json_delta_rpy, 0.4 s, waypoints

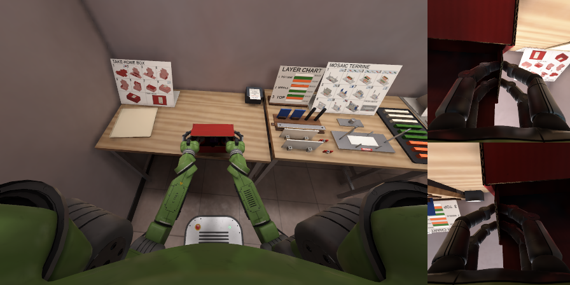R 561 -108 128, 94 -2 -34, 4 100 3, 0, tips 18 -9 146, 18 4 145, -18 7 146, -18 -7 146. L 563 121 126, 94 2 -34, -3 100 -4, 0, tips 19 9 146, 18 -4 145, -18 -7 147, -18 6 147. Base. Head 0 57. Camera 100 0 774, 54 0 -84, 0 -100 0

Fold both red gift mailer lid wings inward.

{"right": {"position": {"x": -4.7, "y": 1.1, "z": -16.6}, "rotation": {"roll": -1.2, "pitch": -6.7, "yaw": 1.5}, "grip": 0.01, "thumb": {"thumb_x": 0.0, "thumb_y": 13.4, "thumb_z": -6.7}, "index": {"index_x": 0.0, "index_y": -15.1, "index_z": -7.2}, "middle": {"middle_x": 0.0, "middle_y": -18.6, "middle_z": -9.6}, "ring": {"ring_x": 0.0, "ring_y": 17.2, "ring_z": -8.6}}, "left": {"position": {"x": -5.2, "y": -1.1, "z": -16.6}, "rotation": {"roll": 1.3, "pitch": -6.4, "yaw": -1.5}, "thumb": {"thumb_x": -0.3, "thumb_y": -13.1, "thumb_z": -6.1}, "index": {"index_x": 0.0, "index_y": 16.1, "index_z": -8.1}, "middle": {"middle_x": 0.0, "middle_y": 19.2, "middle_z": -10.1}, "ring": {"ring_x": 0.0, "ring_y": -19.9, "ring_z": -10.1}}, "base": {"forward": 0.1, "left": -0.4, "turn_left": 0.0}}
